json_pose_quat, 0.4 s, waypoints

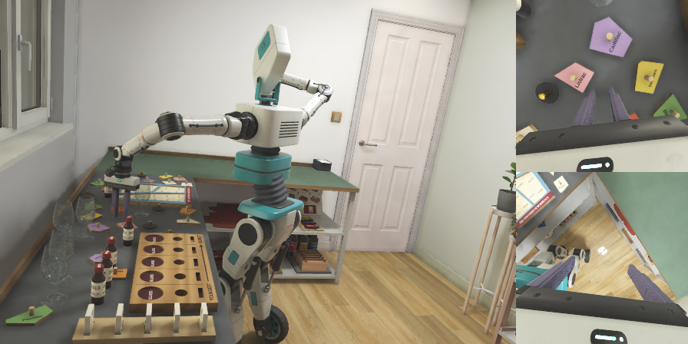R 281 -373 423, 0 0 -100, 0 -100 0, 128. L 365 530 25, 0 0 -100, 91 42 0, 31. Base. Camera -868 1524 614, 51 -83 -22, -83 -54 13
{"right": {"position": [0.281, -0.373, 0.423], "rotation": [0.000, 1.000, 0.000, 0.000], "gripper": 0.128}, "left": {"position": [0.365, 0.530, 0.025], "rotation": [0.001, -0.536, -0.844, 0.000], "gripper": 0.031}, "base": [0.000, 0.000, 0.000]}

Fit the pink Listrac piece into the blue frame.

{"left": {"position": [0.365, 0.530, 0.060]}}
